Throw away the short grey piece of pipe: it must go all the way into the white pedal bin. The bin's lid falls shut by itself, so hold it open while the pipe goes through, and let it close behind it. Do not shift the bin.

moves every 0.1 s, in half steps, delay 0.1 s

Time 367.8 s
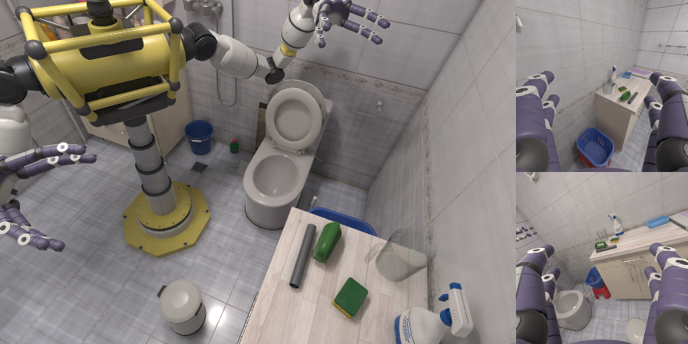C549 R388644352599507490488537408202t529383735i529616735m471616735r471384735e259741398 L590596505527507404404499473202t529617735i529383734m471383734r471617734e533698620

hold
Rt500512505i500494503m500494503r500506503
Rt500558516i500470511m500470511r500530511
Rt500609511i500435516m500435516r500565516
Rt500641483i500421512m500421512r500579512
Rt500618462i500429504m500429504r500571504
Rt500566468i500458499m500458499r500542499
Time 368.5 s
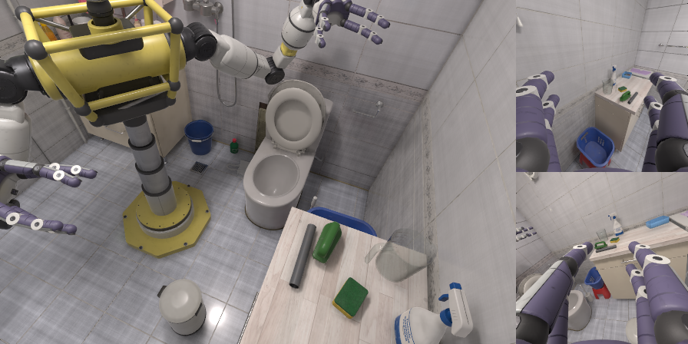C549 R388644352599507490488537408005t529517739i529548751m471548751r471452751e259741398 L591596505527507404404499473202t529617735i529383734m471383734r471617734e533698620

Ri500487499m500488499r500512499
Rt498526481i500478497m500499498r500501498
Rt491509492i500461484m500493486r500507486
Rt480485500i500459458m500489459r500512459
Rt474467503i500469431m500497433r500503433
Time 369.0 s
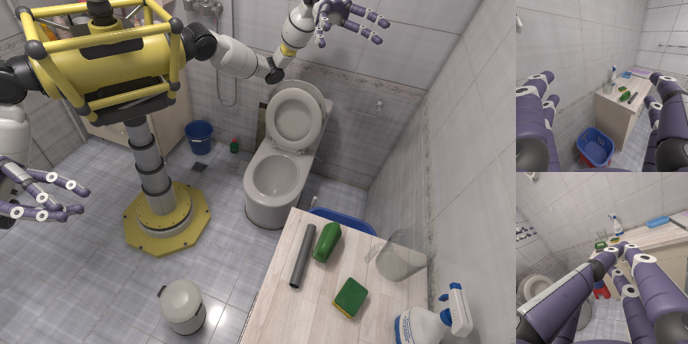C549 R388644352599507490488537408000t528534731i529549751m471518746r471482746e259741398 L590596505527507404404499473202t529617735i529383734m471383734r471617734e533698620

Rt478464504i500476432m500506441r500494441
Rt492480501i500490456m500507465r500493465
Rt497492499i500506492m500503492r500496492
Rt499499500i500502496m500502496r500497496
Rm500501497 Lt500499500i500501500m500501500r500499500
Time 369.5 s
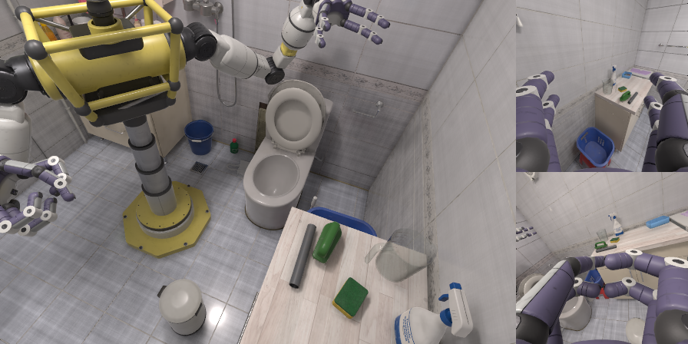C549 R388644352599507490488537408000t501498733i529519678m471517677r471483677e259741398 L591596505527507404404499473202t529617735i529383734m471383734r471617734e533698620

R501508499t499501501 L499504490t500488500i500512500m500512500r500488500
R503522497500500503500i500499498 L498508477i500512500m500512500r500488500
R506542498500502506500t500501500 L495518456t500490500i500511500m500511500r500489500
R506560498498504507500t500502500 L494524436t500494500i500511500m500511500r500489500
R507578496500504508500t500501500 L490532420t500495500i500511500m500511500r500489500
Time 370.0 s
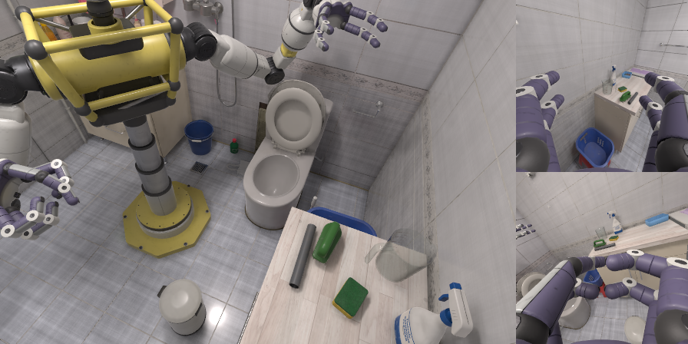C549 R389651351599510489486536408000t500499734i529519674m471518673r471482673e257743404 L590599498527507404404499473181t529604735i529397735m471397735r471603735e533698620

R509588498501504510500i500499499e488522559 L485536409t500494500i500511500m500511500r500489500
R509594498499504511500e488522562 L483540403t500493500i500511500m500511500r500489500
R509594498498504513500e484516560 L481540404t500492500i500511500m500511500r500489500
R507598499498504513500e481512560 L480540403500502500500t500492500i500511500m500511500r500489500
R504598499501506513500e481512557 L479538404t500492500i500511500m500511500r500489500
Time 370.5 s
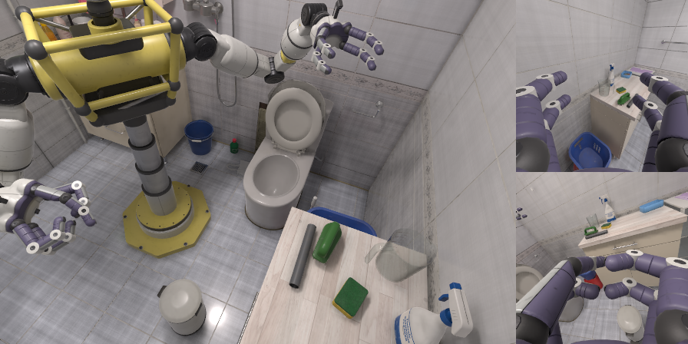C549 R391677350597518486480533408000t500500734i529518673m471518673r471482673e253749421 L586609472527508404404499472152t529592735i529415735m471415735r471585735e536695619

R504600502499506514500e483510556 L477540402500502500500t500491500i500512500m500512500r500489500
R504596502499504514500e484506552 L477540405501502499500t500491500i500512500m500512500r500488500
R503598503499504514500e484504552 L476540404t500491500i500512500m500512500r500488500
R501598504499504514500e486504550 L474540405501504499500t500491500i500512500m500512500r500488500
R501598504499504514500e489504550 L474540405t500490500i500512500m500512500r500488500
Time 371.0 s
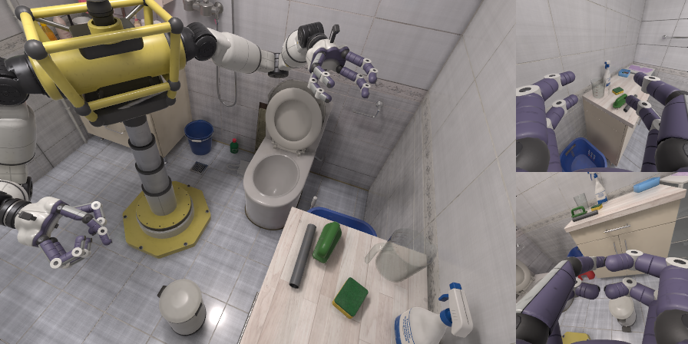C549 R392705350594529481473529408000t500500734i529518673m471518673r471482673e249751438 L580620445526509404404500473120t529578735i529433735m471433735r471567735e544684616

R501598507501504513500e489502550 L476540407503504500500t500490500i500512500m500512500r500488500
R500584506499504511500e492502542 L478536421503504500500t500490500i500512500m500512500r500488500
R500564506500504508500 L482526438503504500500t500489500i500512500m500512500r500488500e532442485
R497550505500504508500 L486522451503504500500t500488500i500512500m500512500r500488500e528440489
R498548504500502508500 L486520454503504500500t500488500i500511500m500511500r500489500
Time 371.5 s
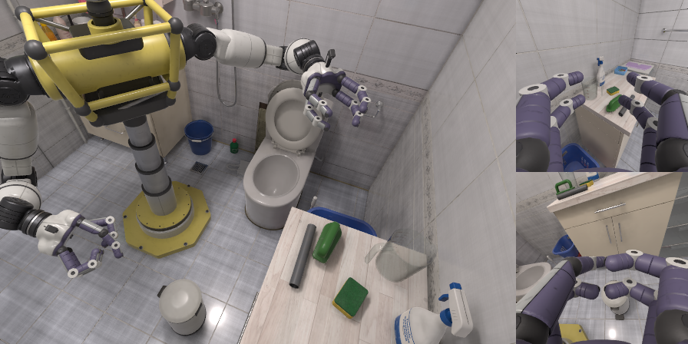C549 R393728352591536478467526409000t500500734i529518673m471518673r471482673e248752450 L574629423524511404403500476085t529561735i529451735m471451735r471549735e554669610

R498550504501502507500 L487520453503504500500t500488500i500505500m500505500r500494500
R500550506501502507500 L489522451503504500500t500487500i500504500m500504500r500496500e517518450
R498548507501502507500 L487520453503504500500t500498500e511552437
R497550505500502508500 L486520451504504499500t500494498i500512497m500512497r500488497e510552433
R498564507500502508500 L481528437504504499500t500497499i500503499m500503499r500497499
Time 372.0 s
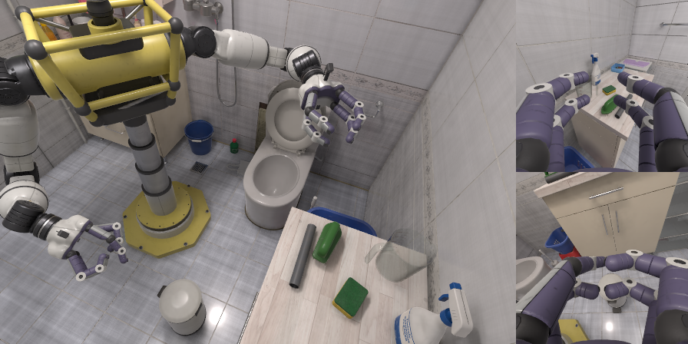C549 R392740353588541476464524410000t500500734i529518673m471518673r471482673e247751455 L570635412522514403402501478061t529545735i529459735m471459735r471541735e557674599

R495578510500504508500e501500540 L477532424506506500500t500488498i500512497m500512497r500488497
R495588512498504510500e503500548 L474538413508506500500t500497501i500494502m500494502r500506502
R495594515499504511500e503498548 L471540411508508500500
R492598515499506511500e503498546 L468542408508510500500
R492596518498506513500e505498544 L471542408510510499500
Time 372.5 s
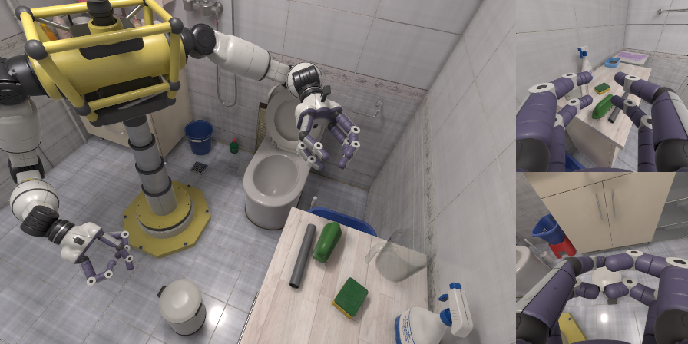C549 R391765356583549473459519411000t500500734i529518673m471518673r471482673e247751467 L563646387515521403401503485053t529540735i529462735m471462735r471538735e560686568

R490596519498504513500e509498543 L471542408513510499500i500499500m500499500r500501500
R489598521501504513500e510498542 L470542406513512499500
R488598519501506513500e512498540 L470544409516512499500
R489594521498506513500e515498541 L472544412516512499500
R489596523498504513500e516500539 L473544409518516500500
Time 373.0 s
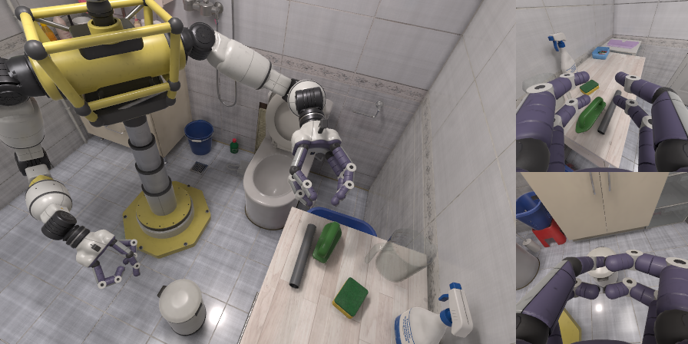C549 R389792361576557468454513412000t500500734i529518673m471518673r471482673e249750478 L554658362505533406400505497055t529540735i529460735m471460735r471540735e560687541

R486594523501504513500e518500538 L473546409521518500500
R484592525501504513500e519498537 L475546412523518498500
R486594526499504514500 L474546411524520497500
R484594525498506513500 L475548415526522499500
R483590526499506511500 L480544424528522499500
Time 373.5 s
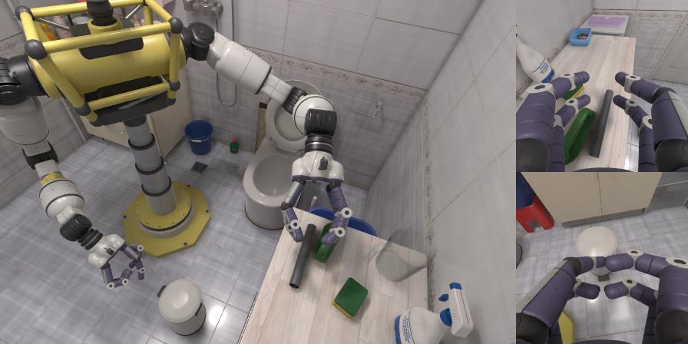C549 R385819367568565465450506414000t500500734i529518673m471518673r471482673e254750488 L545672337487552416402505518055t529540735i529460735m471460735r471540735e556679511

R484586527499504511500e526500533 L484540434527520497500
R485576522499504511500e528502529 L485536444524518497500
R489560521501504510500e523502523 L488532460520512498500
R492542515e519500515 L493524471514508498500
R494522508 L497514484
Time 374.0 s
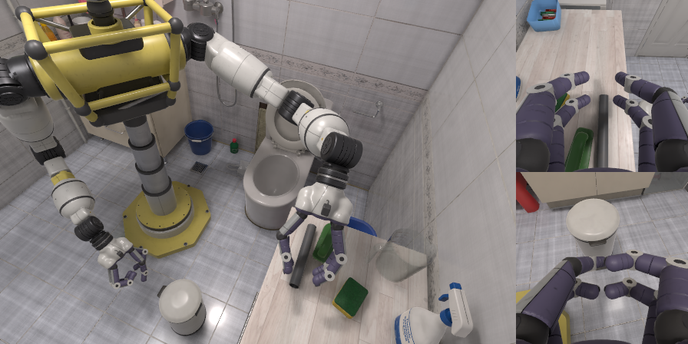C549 R381840373561570462446500416000t500500734i529518673m471518673r471482673e259750494 L540683323473569433407500537055t529540735i529460735m471460735r471540735e548667487

R497508503
hold
L500502500
R500498500500500503500
hold
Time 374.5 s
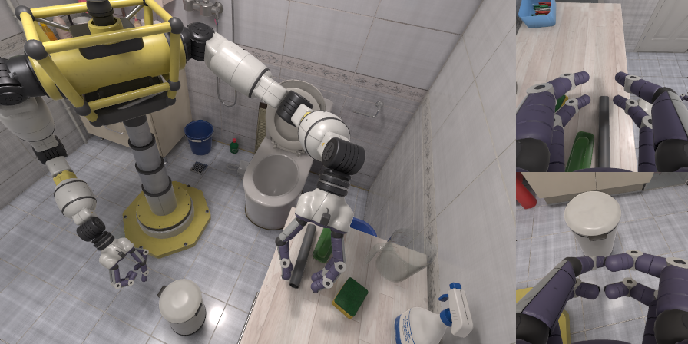C549 R380842374560570462446500416000t500500734i529518673m471518673r471482673e259750495 L540684321474570434407500537055t529540735i529460735m471460735r471540735e547667486

R500504500 L500502500t500499500i500501500m500501500r500499500
R501516499 L500508500t500493498i500510497m500510497r500490497
R503532497 L497516500t500495500i500505500m500505500r500495500
R504552496 L497520500t500491498i500513497m500513497r500487497
R506572495 L496522498t500501501i500499501m500499501r500501501
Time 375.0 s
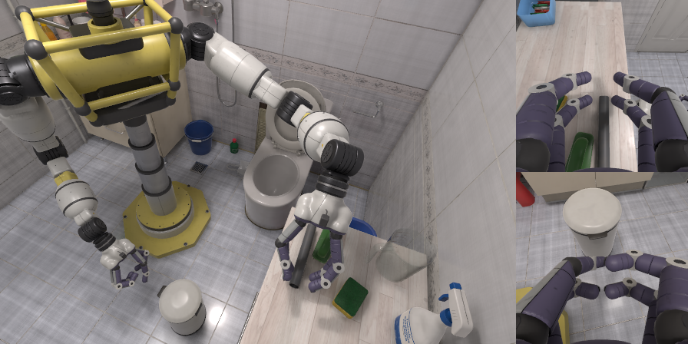C549 R381847373559571462446500416000t500500734i529518673m471518673r471482673e260751492 L540687321474570434407500537043t529535734i529466734m471466734r471534734e547668487

R506586495e512514462 L494526500t500502501r500503501
R507596496e515516457 L496530501
R507602496e516518448 L496530501
R506600495e518518442 L497526500
R507600496e521516436 L500520500500502500500
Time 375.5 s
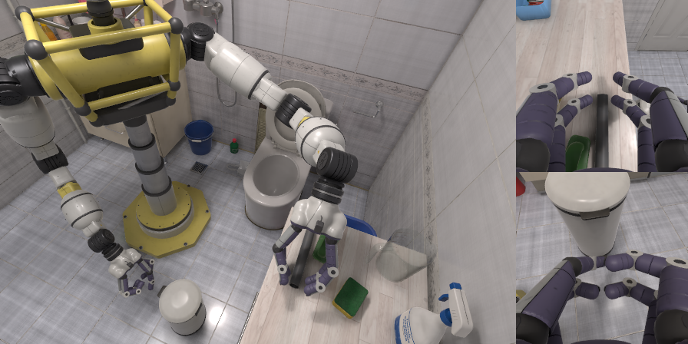C549 R383872372560570461446500416000t500500734i529518673m471518673r471482673e264755478 L538694321474570434407500537044t529535735i529466734m471466734r471535735e547673488

R507598496e522514429 L500514500
R506590495e523512426 L500514500
R504574496e520510432 L500514500
R502554496e516506446 L501512501
R501536499e511504464 L500510500
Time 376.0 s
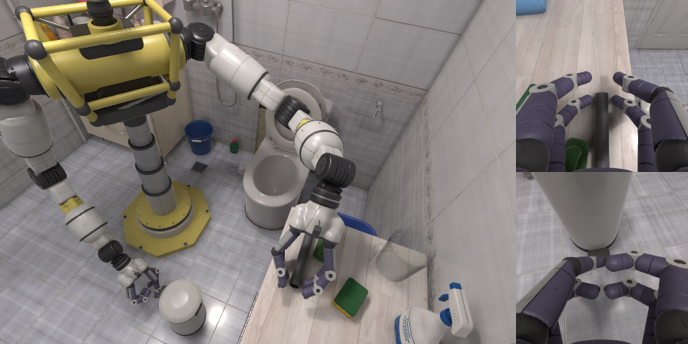C549 R385896370560570461446499416000t500500734i529518673m471518673r471482673e268758458 L538698321473571434408500538044t529535735i529466734m471466734r471535735e546674488

R500518500e509502484 L499504501
Re504502499
Re503500503
Re503502503
Re503500503
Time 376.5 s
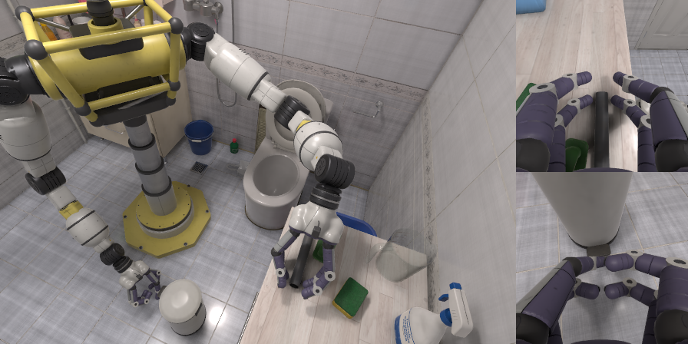C549 R385899370560571461446500416000t500500734i529518673m471518673r471482673e269758456 L538699321473570434408500538044t529535735i529466734m471466734r471534734e546674489

Re501502501 Lr500502500
R501502499e501500499 Lt500495500i500504500m500504500r500496500
R506504498e507502493
R515508492e515502487 Lt500494500i500504500m500504500
R526514487e530506476 Lt500495500i500504500m500504500r500495500
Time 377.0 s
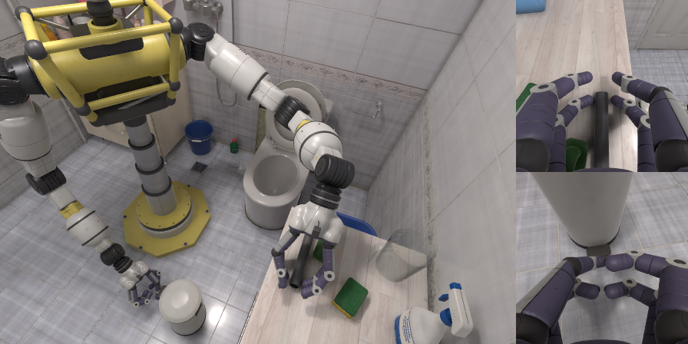C549 R386900370559571462446500416000t500500734i529518673m471518673r471482673e270758455 L538699321473570434408500538038t529532735i529468734m471468734r471533734e546674489

R538518482e540506467 Lt500495500i500504500m500504500r500495500
R539524487e546506462 Lt500495500i500504500m500504500
R535528488e544504456 Lt500495500i500504500m500504500r500495500
R525530491e535502455 Lt500495500i500504500m500504500r500495500
R513528494503498500500e527498455 Lt500495500i500504500m500504500r500495500
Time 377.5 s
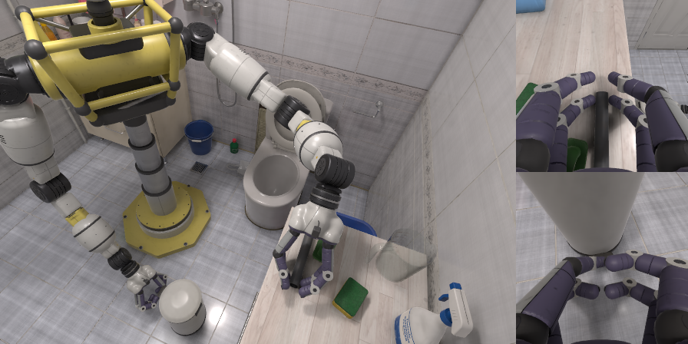C549 R396906366560570461446499416000t500500734i529518673m471518673r471482673e282760442 L538699321473571435408500538023t529523735i529474734m471474734r471528735e546674488

R504524499e517496456 Lt500495500i500504500m500499500r500499500
R500522500501500501500e512494457 Lt500495500i500504501m500499500
R497526500e515494457 L501504499t500495500i500504501
R496528496t500500501e522494456 Lt500495500i500505500
R493530498 Lt500495500i500506500
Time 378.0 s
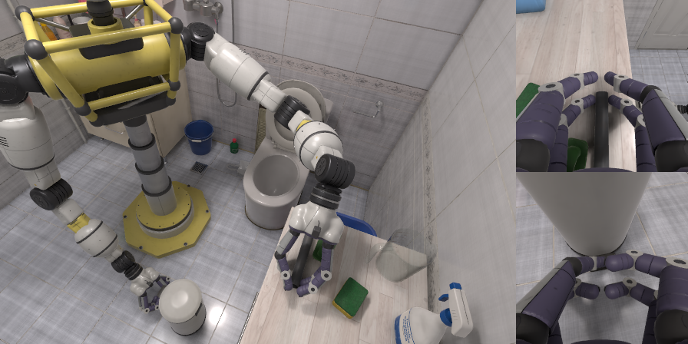C549 R397912365560570461446500416000t501501733i529518673m471518673r471482673e286759433 L538699321473571434408500538009t529515735i529480735m471473735r471528735e546674488

R494524500t499499501 Lt500495500i500506500
R496522498 Li500506500
R497518500 Li500506500
R497514500t498499500 Lt500497498i500505497m500506498r500494498
R497510500 Lt500489495i500515492m500517494r500483494
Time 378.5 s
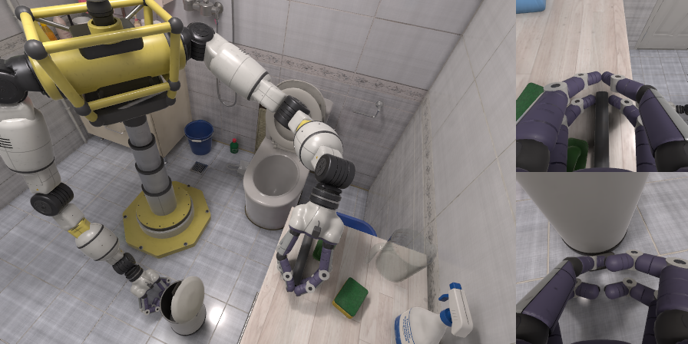C549 R397916365560570461446500416000t501501735i529518673m471518673r471482673e290758427 L538699321473571434408500538000t529510735i529487736m471473735r471528735e546674488

Lt500495497i500506496m500508497r500492497
Lt500498499i500503499m500503499r500496499
Lt500499499i500502499
Rt498499500
R499510501 Lt500499499
Rt498498500
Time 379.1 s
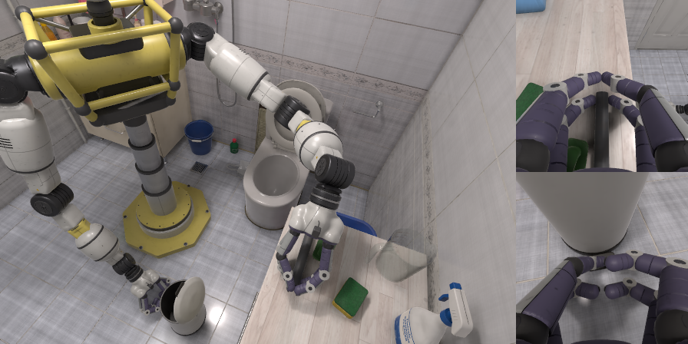C549 R397916365560570462446500416000t500500735i529518673m471518673r471482673e290758427 L538699321473570434408500538000t529510734i529487734m471475734r471527734e546674488

Rt498497501
Rt498499500
Rt498501500 L501500499
L500492500
R496508501t498497501 L500482500
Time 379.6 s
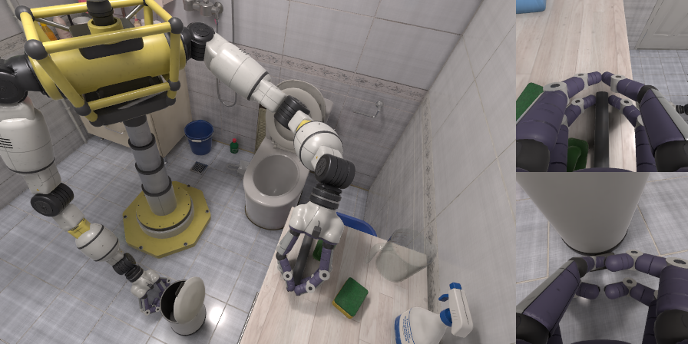C549 R397916365560570462446500416000t500501734i529518673m471518673r471482673e290758427 L538699322473570434408500538000t529510734i529487734m471475734r471527734e546674488

Rt499501499 L500470500e499492493
Rt499498499 L503460503
Rt499500499 L504448507
Rt498493501 L506432513
R497504503t498495501 L509420522
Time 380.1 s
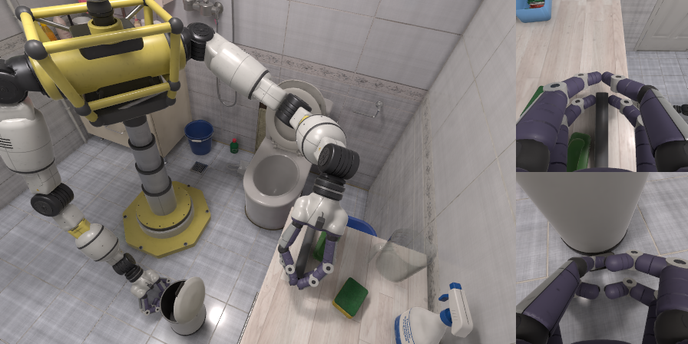C549 R397916365560570462446500416000t500500734i529518673m471518673r471482673e290758427 L539686323473570434407500538000t529510734i529487734m471475734r471527734e548669488

Rt498491502 L512414532
Rt498492502 L517414541
Rt498488503 L520420546
L521426551
Rt499486504 L522430555e520474525
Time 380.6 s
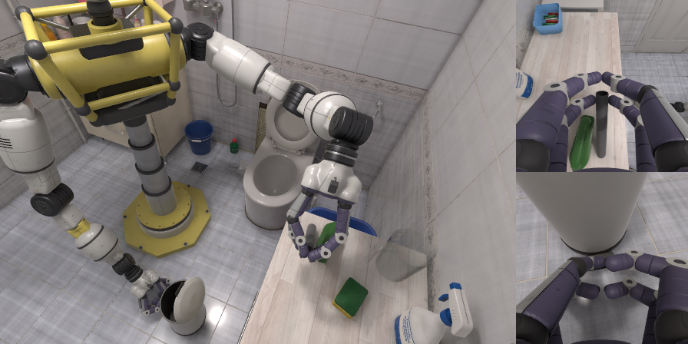C549 R396916365560570462446500416000t499495734i529518673m471518673r471482673e290758428 L543663335474570434407501537000t529510734i529487734m471475734r471527734e554659494

R502506506t499489503 L525428558e520476528
Rt499489503 L523434559
Rt499489503 L524440557
Rt499490503 L522446552
Rt499490503 L516460539
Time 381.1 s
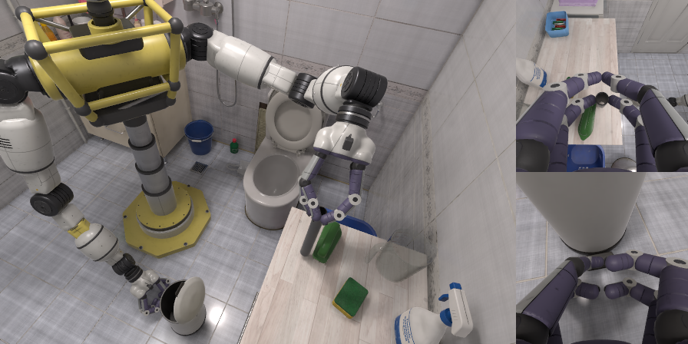C549 R396916365560570462446500416000t500492734i529518673m471518673r471482673e289758428 L550646351474570434407501537000t529510734i529487734m471475734r471527734e560653503

Rt499490503 L510476523t500498500
L505490509
hold
Rt500491503 Lt500498499
hold
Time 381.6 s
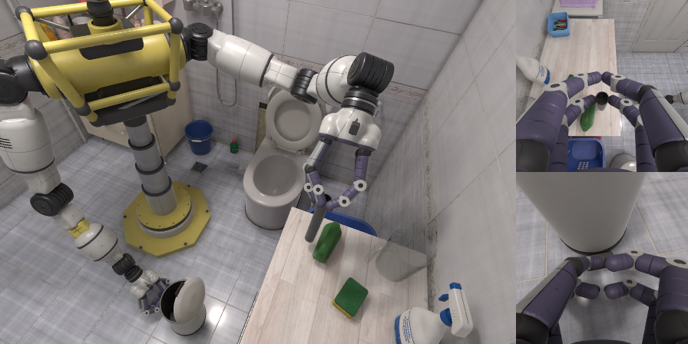C549 R396916365560570462446500416001t500491734i529518673m471518673r471482673e289758428 L551642354473570434408500538000t529510734i529487734m471475734r471527734e561651504

hold
Rt499493503
Rt499492503
Rt500494502 L487500501500498500500
Rt500495502 L472500501499496501500
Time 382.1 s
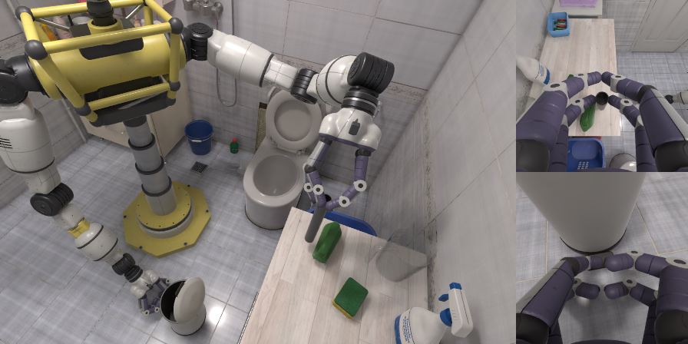C549 R396916365560571462446500416002t501491734i529518673m471518673r471482673e289758428 L551642354473570434407500538000t529510734i529487734m471475734r471527734e561651505

Rt499492504 L446500503497494500500
Rt499494503 L426502504496492501500
Rt499494502 L405506504494490502500
Rt500497502 L398512505494488502500
Rt499498502 L395520505493486504500e494536505
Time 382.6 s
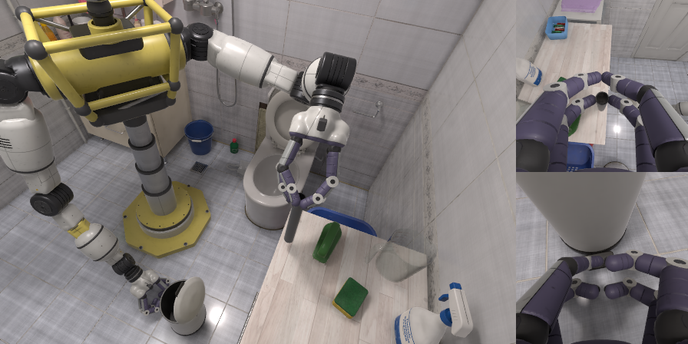C549 R396916365560571462446500416001t501492734i529518673m471518673r471482673e289758428 L529643355480567429404501528000t529510734i529487734m471475734r471527734e561657508

Rt500501501 L392528505493484504500e491542502
Rt500502500 L393536507493482504500e489540497
Rt500506499 L396542507493482504500e485540489
Rt499507499 L398550505494482502500e479542476
Rt499508498 L399556504494482502500
